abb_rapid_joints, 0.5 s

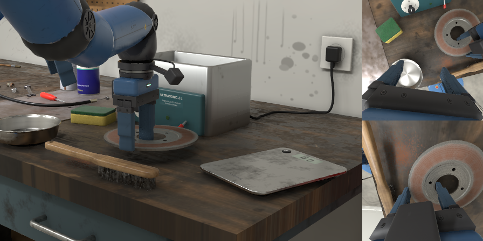R joints -25 44 49 0 -94 -81, 619 36 43, -1 0 -100, 96 27 -1, 67. L joints 2 22 106 4 -111 154, 591 220 155, 30 -5 -95, -42 -90 -8, 94. Torso joints 762. Camera -160 -723 352, 75 62 -24, 64 -77 1
T_ROB_R: MoveAbsJ [-25.0,43.8,49.2,0.1,-93.7,-80.7], vmax, fine, tool0;
T_ROB_R: g_MoveTo 67.3;
T_ROB_L: MoveAbsJ [2.1,22.2,105.9,3.8,-110.8,153.9], vmax, fine, tool0;
T_ROB_L: g_MoveTo 94.0;
Set_torso [762.0];

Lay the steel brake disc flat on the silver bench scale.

T_ROB_R: MoveAbsJ [-25.1,43.1,52.0,0.0,-95.0,-80.7], vmax, fine, tool0;
T_ROB_R: g_MoveTo 57.3;
T_ROB_L: MoveAbsJ [2.1,22.0,106.1,3.8,-110.8,153.9], vmax, fine, tool0;
